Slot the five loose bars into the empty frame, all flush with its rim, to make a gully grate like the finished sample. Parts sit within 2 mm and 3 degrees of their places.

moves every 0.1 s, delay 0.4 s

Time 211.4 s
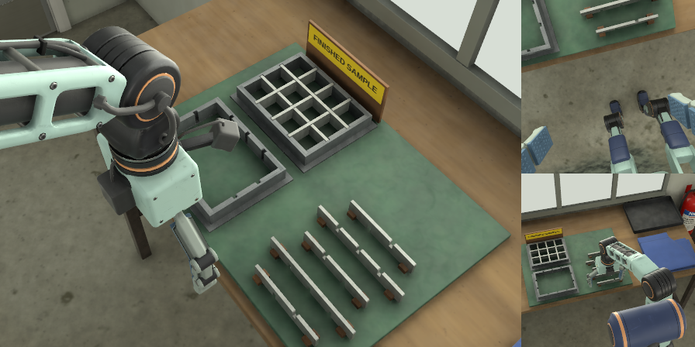C555 R473660342500600500562500422138e422550282

hold
B505500500
B518500500
B534500500
B543500500
B541500500
B530500500
B513500500
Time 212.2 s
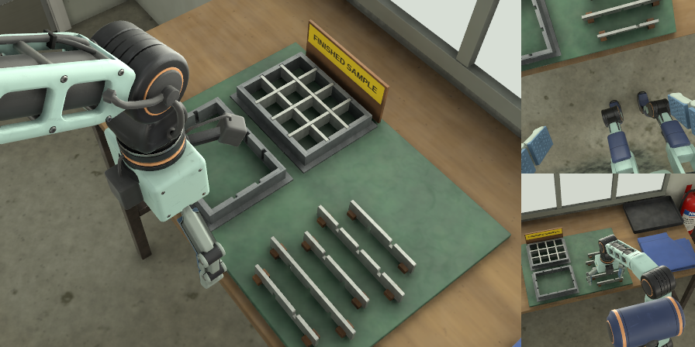C555 R476660345500600500562500422138e425550284

hold
hold
hold
hold
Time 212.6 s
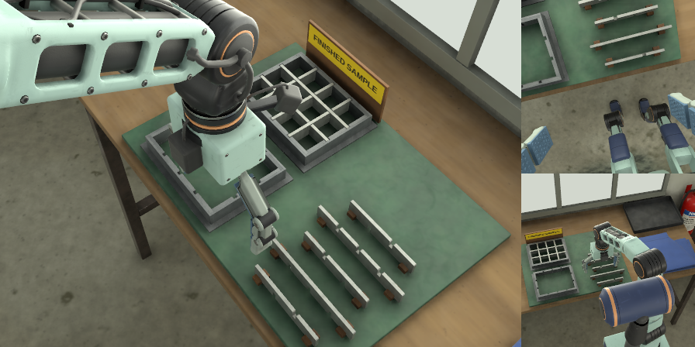C555 R489660355500600500562500422138e438550295

hold
hold
R509506503500493500460
R519512505500486500460
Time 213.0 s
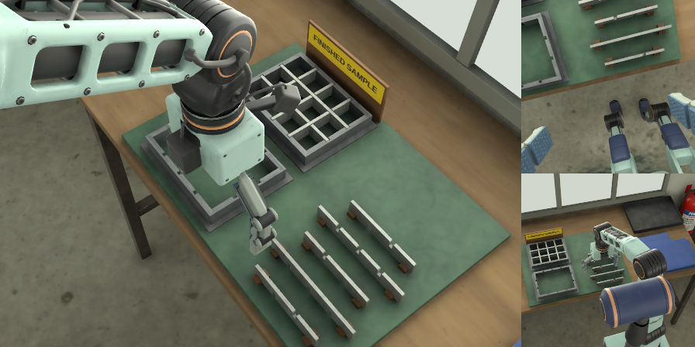C555 R488660354500600500562500422138e438550295

R524515507500483500460
R525515507500482500460
R526516507500481499460
R526516507500481499460
R525516507500481500460
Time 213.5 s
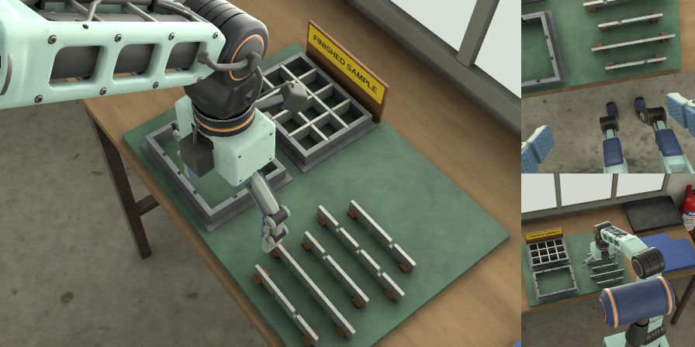C555 R492663355500600500570500429130e441551298

R525516507501481500460
R526516507501482499470
R525515507500482499500
R525516507500481499500
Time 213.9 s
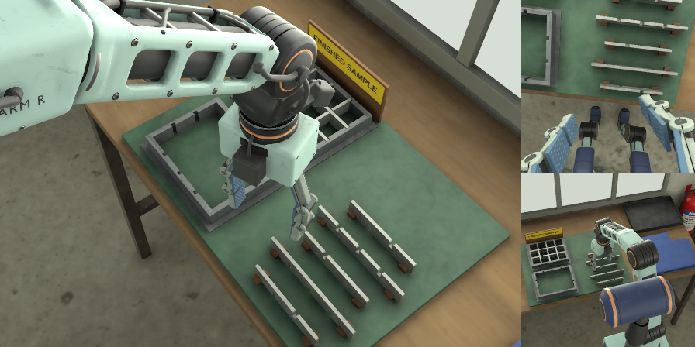C555 R504669358500600499588500452074e451555305

R525517507501481500500
R524517507501481500500
R525517506500481499500
R524518507500481499500
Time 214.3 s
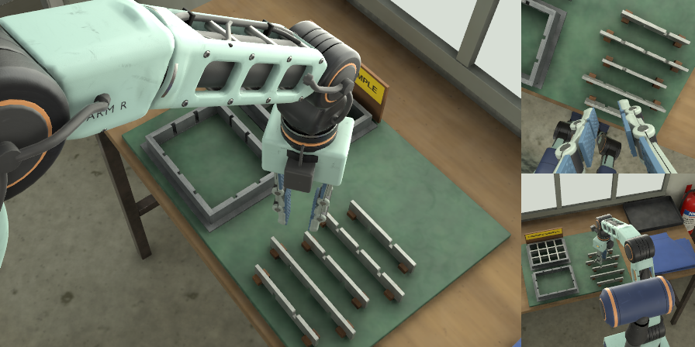C555 R515676362500600499598500479030e461561310

R523520506501481499500
R522521506501481500500
R520522506500482500500
R517524505500482499500
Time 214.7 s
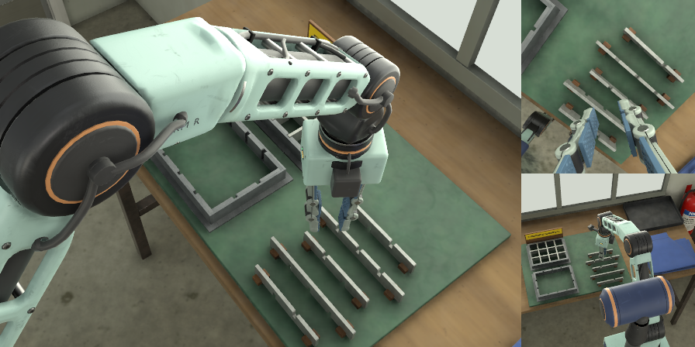C555 R526684365499600499600501508030e471569313

R514525504501482499500
R509522502501484499500
R505519501500488499500
R502512501500493499500
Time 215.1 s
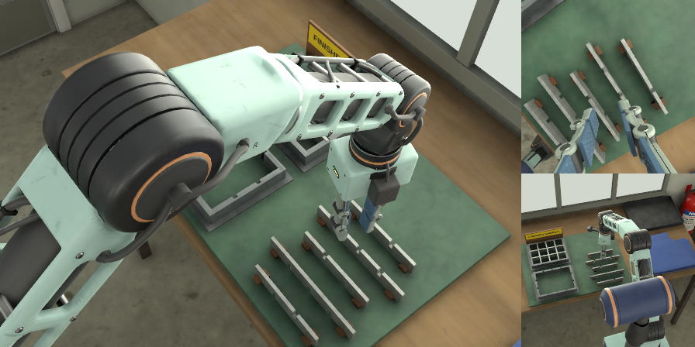C555 R536693367499600499593501537030e481579316

R500506501501496500500
hold
R500500499500500500500
hold
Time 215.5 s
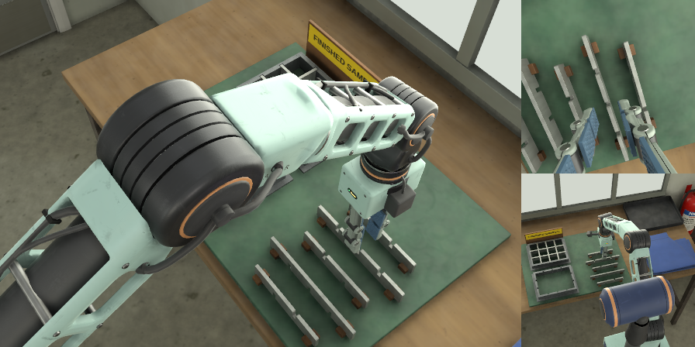C555 R540703368500600500582500558030e487586317

hold
R498510502
R496519503
R497523502
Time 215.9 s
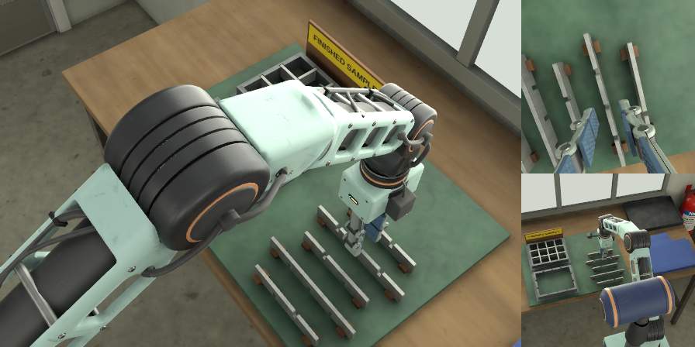C555 R540705368500600500580500560030e488587317

R499520500
R500512500
R500504500
hold
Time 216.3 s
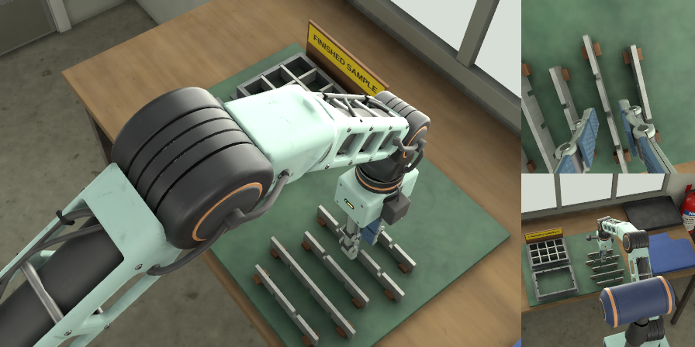C555 R539710369500600500580500560030e488589318

hold
R500500500500500500470
hold
hold
hold
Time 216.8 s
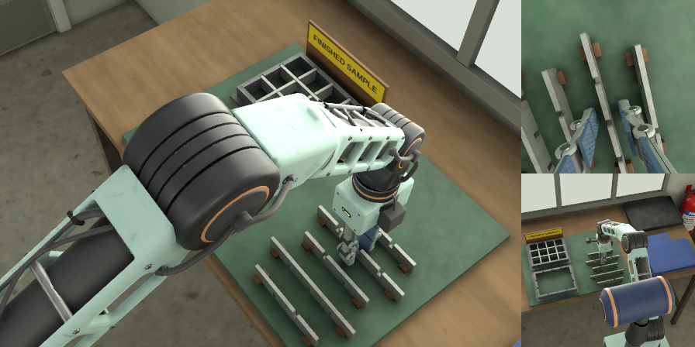C555 R539714369500600500580500560030e490592319

hold
hold
R500498500
R500490500
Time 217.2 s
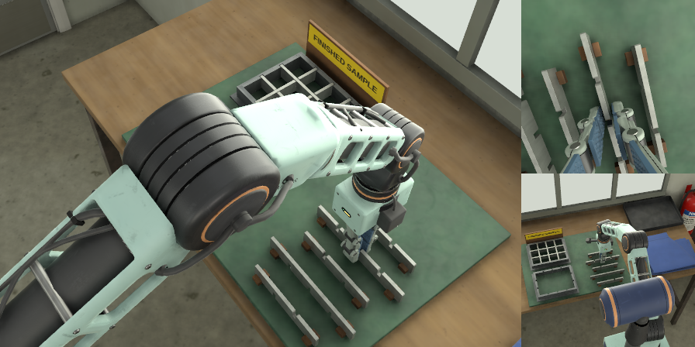C555 R539714369500600500580500560007e490591319

R499479501
R491468506
R481463512
R469471521500500500500
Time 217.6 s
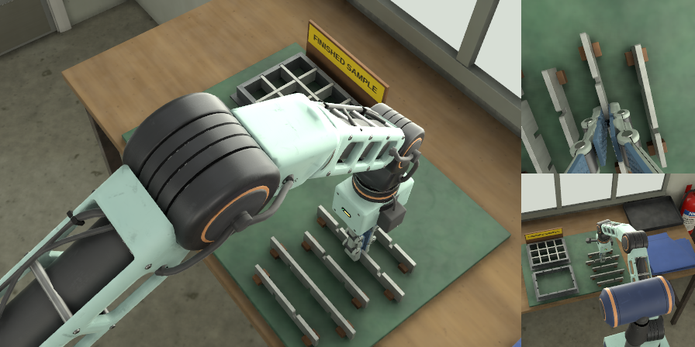C555 R539714369500600500580500560006e490591319

R459483527501500501500
R455493530
R454497531
R453499531
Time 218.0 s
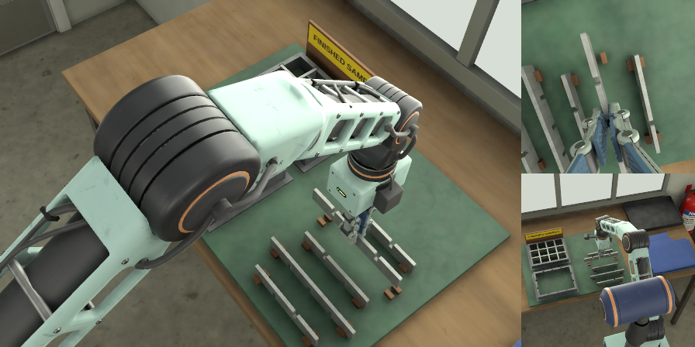C555 R536704371500600500580500560006e485584318

R453499531501500501500
R453500530
R454501530501500501500
R453502530501499501500
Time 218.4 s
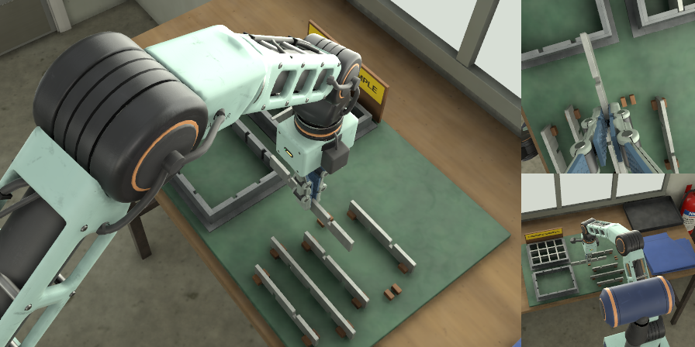C555 R516698384499600501580500560006e476579323

R454503530
R460506526501500501500
R466508522
R477508515
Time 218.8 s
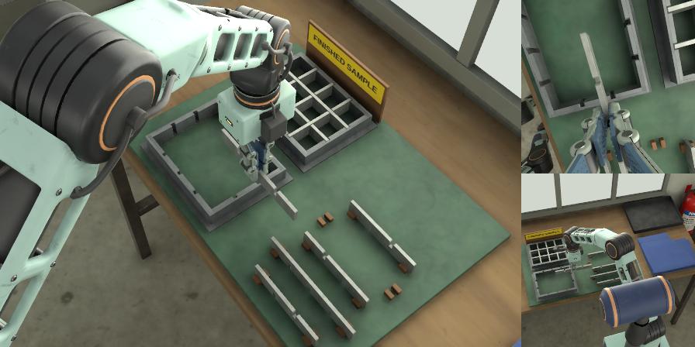C555 R496698398499600502580500560006e467578330

R487506509
R494504504
hold
R499500500
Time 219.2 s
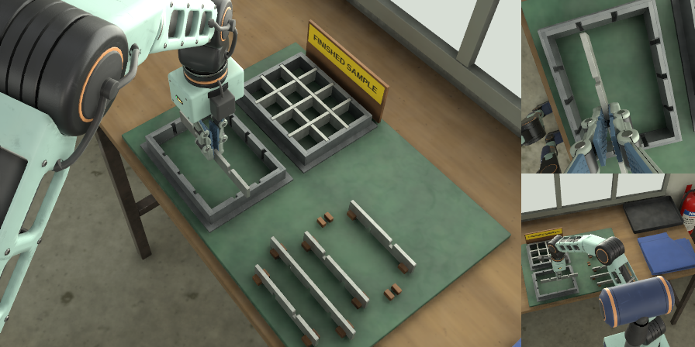C555 R478701410498600503580500561006e460581338

hold
hold
R500503500
R500506499
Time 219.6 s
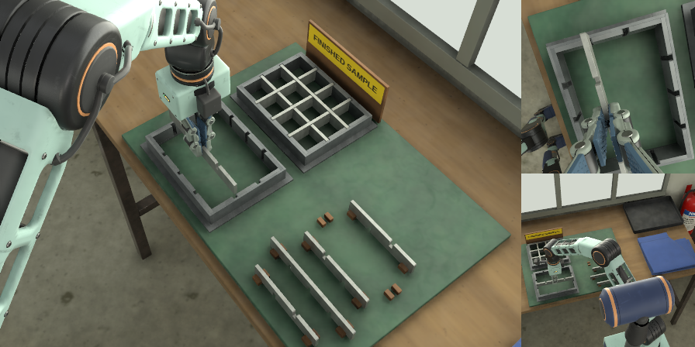C555 R474703412497600503580500561006e459583340

R500506500
R500505500
R500503499
R501502498500500499500
R501502499499500498500
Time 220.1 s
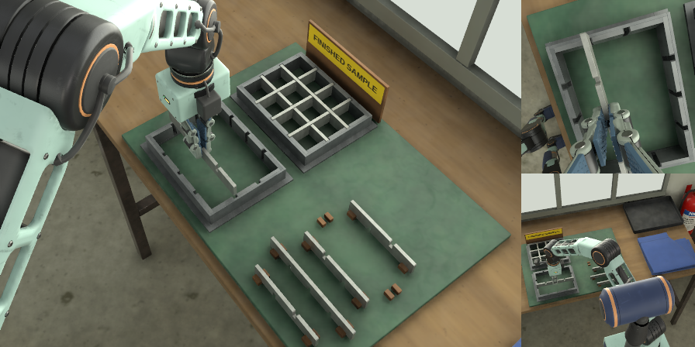C555 R474705412497600503580500561006e459584341

R500504500497500497500
R499508501
R499512501
R500512500
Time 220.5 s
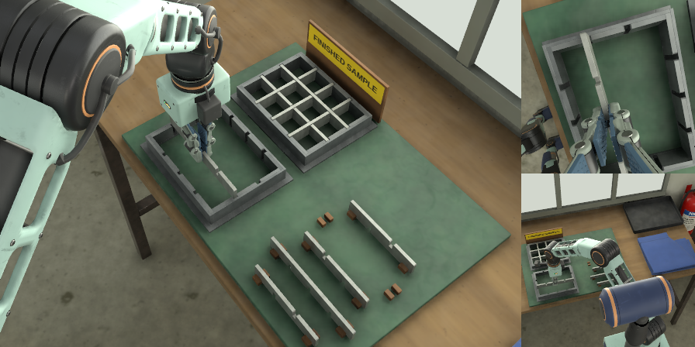C555 R474707412498600503580500560006e459584341

R500510500
R500506500
R500502500
hold
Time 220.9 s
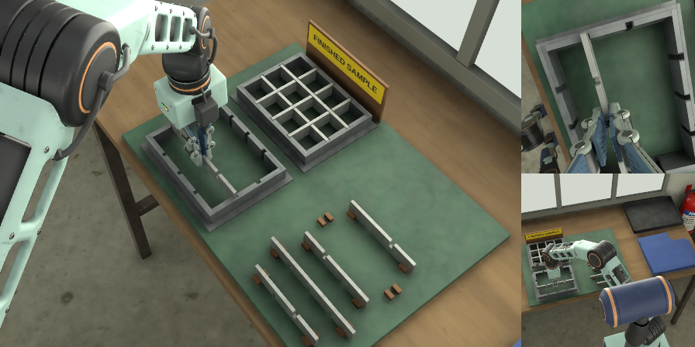C555 R474710412500600500580500560006e458587344

hold
R500501500500500500524
hold
hold
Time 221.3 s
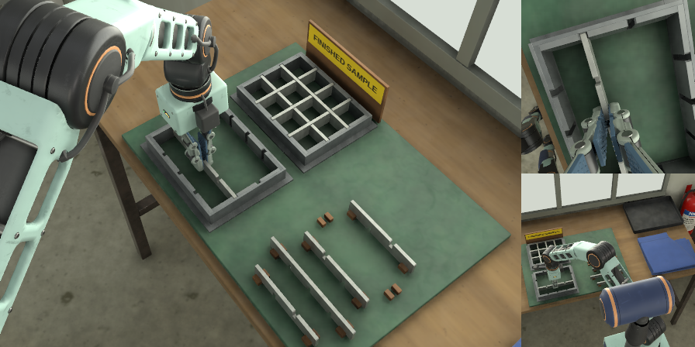C555 R474713412500600500580499560006e458589345

hold
hold
hold
R500493500
R500482500
